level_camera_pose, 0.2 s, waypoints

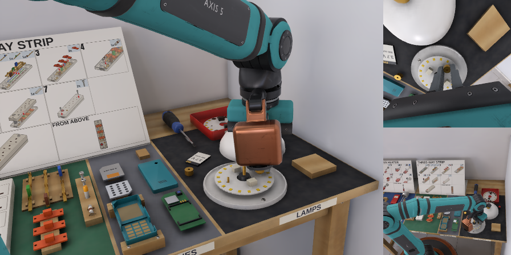R 106 333 583, 0 100 0, 97 0 -25, 17. Camera 369, -3 39 92, 100 7 0
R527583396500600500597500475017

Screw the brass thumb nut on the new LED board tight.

R527584396500600500597500475027
